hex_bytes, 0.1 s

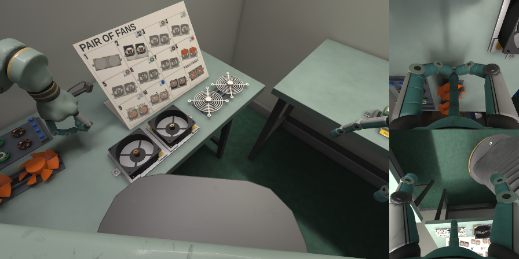R 377 346 171, 0 100 0, -99 0 -15, 142, tips 0 -82 147, 71 41 147, -71 41 147. L -362 467 331, 0 100 1, 97 1 -24, 7, tips 0 11 132, 11 -6 132, -10 -6 132. Base. Camera 542, 0 82 58, 100 0 0

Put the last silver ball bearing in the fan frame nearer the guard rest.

80080080080080080000080080080080080080080080080087B919807800800800FFF800800800800800800800800800800800800
